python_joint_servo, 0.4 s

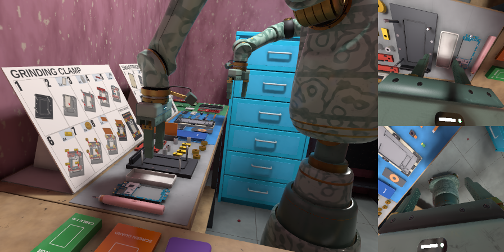R joints 99 14 -115 93 -109 77 -125, 446 -44 149, 0 0 -100, 0 -100 0, 110. L joints -10 106 -40 98 116 -40 36, 255 585 82, 0 -1 -100, -50 87 0, 57. Torso joints 388. Base. Camera -208 950 310, 67 -70 -27, -71 -70 7
right.servo_j([1.726, 0.251, -2.014, 1.624, -1.898, 1.349, -2.176])
right.gripper.move(0.110)
left.servo_j([-0.182, 1.843, -0.695, 1.711, 2.021, -0.700, 0.627])
left.gripper.move(0.057)
torso.move(0.388)
base.move(0.000, 0.000, 0.000)

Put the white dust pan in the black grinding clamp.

left.servo_j([-0.213, 1.732, -0.679, 1.611, 1.966, -0.693, 0.636])
base.move(0.000, 0.000, -0.001)
